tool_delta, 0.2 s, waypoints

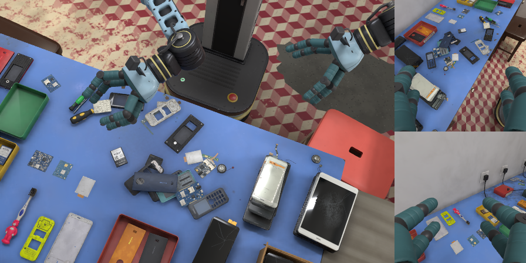R -165 779 380, -81 25 -53, -55 0 84, 57, tips 19 -37 131, 19 36 131, -19 36 131, -19 -37 131. L 285 795 490, -74 64 -20, -20 7 98, 112, tips 19 66 131, 19 -66 131, -19 -66 131, -19 66 131. Camera 1867, 5 92 39, 100 -5 0

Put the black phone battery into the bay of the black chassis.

R485500504500500500500i500500500m500500500r500500500 L489501510500500500500
